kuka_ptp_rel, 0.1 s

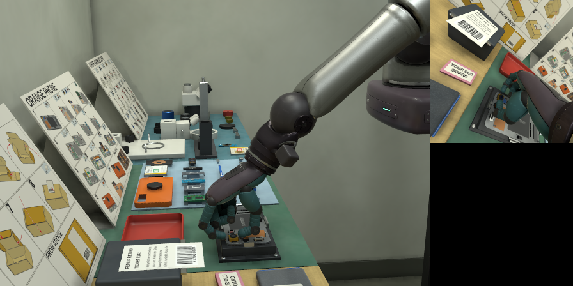R joints -75 69 -46 87 45 17 21, 525 360 26, -4 0 -100, 100 -3 -4, 11, tips 18 28 107, 19 63 109, 7 44 66, -10 41 59, -22 40 54. Torso joints 720. Base. Camera 589 1148 406, -5 -97 -25, -100 6 -2

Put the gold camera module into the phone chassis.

PTP_REL {A1 -0.11, A2 -0.20, A3 -0.13, A4 0.11, A5 -0.08, A6 0.14, A7 0.01}
GRIP(12.2)
